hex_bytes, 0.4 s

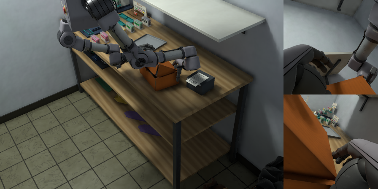R 131 1141 1603, -28 93 22, -8 -26 96, 96, tips 15 -11 123, 26 104 125, 5 104 125, -16 104 122, -40 101 104. L -21 1030 1608, 91 28 -31, -32 95 -8, 81, tips 16 2 125, 25 -94 125, 5 -94 125, -15 -94 122, -38 -94 107. Base. Camera 1205, -4 63 78, 100 6 0

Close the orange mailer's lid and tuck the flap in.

8008008008008008000008008008008008008008008008008008008008008008007F283A8078008008003EA8157B67FA7FF84180080084280080083380181082E80C800800800
